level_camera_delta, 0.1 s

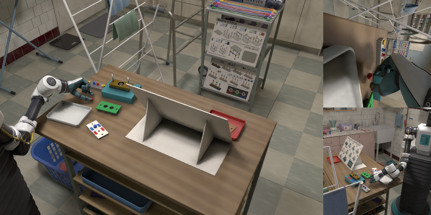R -358 965 1215, 78 63 -7, 9 0 100, 14, tips 15 26 125, 15 67 125, 6 43 74, -10 40 66, -21 39 60. Base. Camera 993, 0 65 76, 100 1 0

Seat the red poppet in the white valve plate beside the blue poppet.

R500511500500500499499t500500500i500500500m500500500l500500500
